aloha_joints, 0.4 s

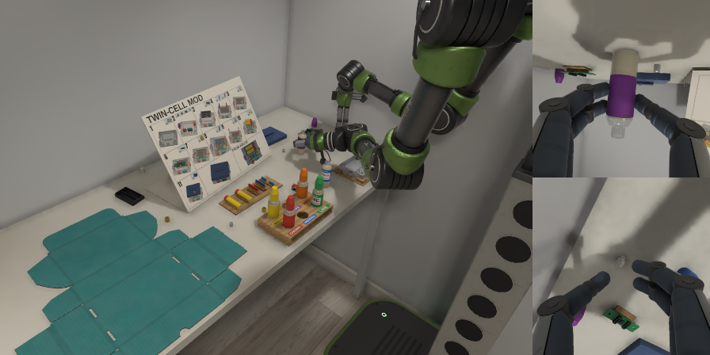R joints 3 11 90 -29 -73 -131, 578 -301 880, 0 0 -100, -64 77 0, 26, tips 0 -22 145, 12 21 147, -12 21 146. L joints -46 10 69 -74 -66 -13, 598 -93 878, 84 -32 -43, 35 94 0, 24, tips 0 21 144, 12 -20 147, -12 -21 146. Torso joints 697. Base. Camera -121 891 1545, 55 -61 -57, -73 -69 3
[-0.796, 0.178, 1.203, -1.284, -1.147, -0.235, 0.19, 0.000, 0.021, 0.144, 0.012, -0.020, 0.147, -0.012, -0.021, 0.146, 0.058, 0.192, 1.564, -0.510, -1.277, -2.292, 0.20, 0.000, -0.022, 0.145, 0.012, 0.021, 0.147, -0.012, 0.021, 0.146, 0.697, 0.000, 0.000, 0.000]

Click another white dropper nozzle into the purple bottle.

[-0.796, 0.179, 1.201, -1.284, -1.148, -0.235, 0.07, 0.000, 0.007, 0.139, 0.012, -0.006, 0.142, -0.012, -0.010, 0.143, 0.051, 0.192, 1.533, -0.525, -1.253, -2.271, 0.21, 0.000, -0.022, 0.145, 0.012, 0.021, 0.147, -0.012, 0.021, 0.147, 0.697, 0.000, 0.000, 0.000]
